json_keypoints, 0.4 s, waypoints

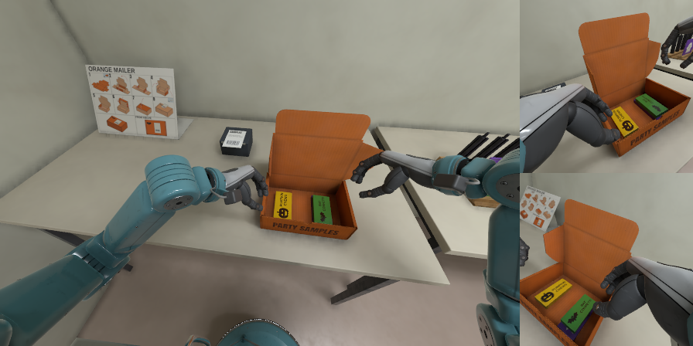R 459 -211 180, 2 44 -90, 99 9 7, 28, tips 15 26 124, 21 70 125, 4 69 125. L 429 25 140, -5 -51 -86, -99 16 -3, 27, tips 15 -26 125, 21 -68 125, 4 -67 125. Base. Head 5 47. Camera 180 7 501, 68 6 -73, 9 -100 0
{"right": {"points": [456.0, -264.2, 287.7, 434.8, -213.7, 178.3, 482.8, -209.2, 181.7], "thumb": [15.2, 26.0, 124.3], "index": [21.4, 70.0, 124.8], "middle": [4.2, 68.9, 125.0]}, "left": {"points": [435.3, 86.9, 242.6, 405.7, 29.1, 138.9, 451.8, 21.7, 140.5], "thumb": [15.1, -25.6, 124.6], "index": [20.8, -67.5, 125.4], "middle": [4.0, -67.2, 125.3]}, "base": [0.0, 0.0, 0.000], "head": [0.086, 0.819]}

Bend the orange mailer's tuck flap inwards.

{"right": {"points": [521.3, -340.0, 329.2, 506.5, -244.9, 254.0, 552.3, -245.7, 257.9], "thumb": [15.3, 26.2, 124.1], "index": [21.4, 67.4, 124.8], "middle": [4.2, 68.0, 125.0]}, "left": {"points": [451.1, -39.4, 228.3, 425.1, -53.1, 109.6, 470.1, -65.2, 110.4], "thumb": [15.3, -25.7, 124.6], "index": [20.9, -67.8, 125.4], "middle": [4.0, -67.4, 125.9]}}
